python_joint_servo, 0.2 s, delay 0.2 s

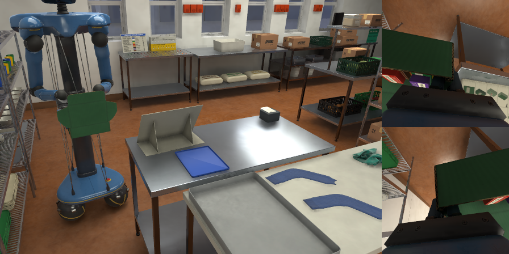R joints -25 -22 125 -14 -70 28, 401 -122 110, 57 1 -82, 2 100 3, 14. L joints -24 -19 124 -11 -79 23, 395 122 107, 46 0 -89, 0 100 0, 13. Torso joints 828. Base. Camera 2293 -255 927, -79 44 -42, 48 87 2
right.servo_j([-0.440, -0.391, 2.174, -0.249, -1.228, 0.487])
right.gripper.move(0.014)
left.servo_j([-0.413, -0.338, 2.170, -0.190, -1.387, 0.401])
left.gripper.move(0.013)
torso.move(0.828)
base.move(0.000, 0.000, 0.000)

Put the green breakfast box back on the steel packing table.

right.servo_j([-0.444, -0.393, 2.176, -0.244, -1.222, 0.497])
right.gripper.move(0.007)
left.servo_j([-0.406, -0.343, 2.172, -0.186, -1.378, 0.400])
left.gripper.move(0.000)
base.move(0.005, 0.056, 0.000)
